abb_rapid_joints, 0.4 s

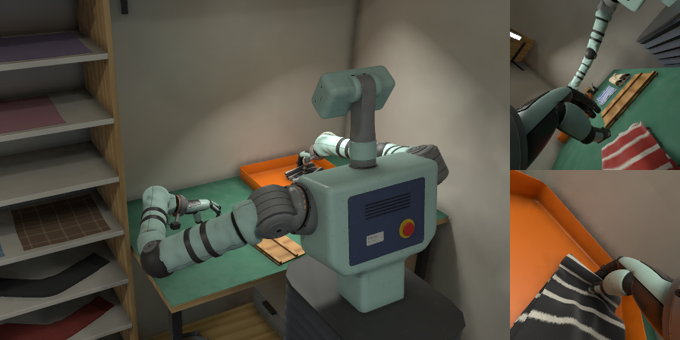R joints 71 38 -53 36 69 -41 28, 755 -311 27, 13 -1 -99, 99 -1 13, 0, tips 12 43 103, 18 56 105, 4 57 105. L joints 36 57 -25 90 148 -82 -54, 478 206 91, 0 -48 -88, 0 88 -48, 30, tips 13 -18 105, 18 -60 106, 4 -60 105. Torso joints 195. Base. Camera -892 842 1013, 78 -44 -44, -49 -87 2
T_ROB_R: MoveAbsJ [71.3,37.8,-52.8,35.8,69.2,-41.4,27.6], vmax, fine, tool0;
T_ROB_R: g_MoveTo 0.1;
T_ROB_R: Set_thumb [11.6,43.4,103.4];
T_ROB_R: Set_index [18.1,55.6,105.0];
T_ROB_R: Set_middle [4.1,56.6,105.2];
T_ROB_L: MoveAbsJ [36.3,57.2,-24.9,90.3,147.6,-82.4,-53.7], vmax, fine, tool0;
T_ROB_L: g_MoveTo 29.8;
T_ROB_L: Set_thumb [12.6,-18.1,104.9];
T_ROB_L: Set_index [17.7,-60.5,105.5];
T_ROB_L: Set_middle [3.5,-60.5,105.3];
Set_torso [195.1];
Set_base [0.0,0.0,0.0];

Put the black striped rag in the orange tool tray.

T_ROB_R: MoveAbsJ [71.4,37.6,-52.8,35.6,69.1,-41.3,27.6], vmax, fine, tool0;
T_ROB_R: g_MoveTo 11.7;
T_ROB_R: Set_thumb [12.6,27.4,104.5];
T_ROB_R: Set_index [18.0,57.6,105.0];
T_ROB_R: Set_middle [3.1,58.7,105.2];
T_ROB_L: Set_thumb [12.6,-18.2,104.9];
T_ROB_L: Set_index [17.7,-60.4,105.6];
T_ROB_L: Set_middle [3.8,-60.8,105.7];
Set_base [0.0,-0.1,0.0];
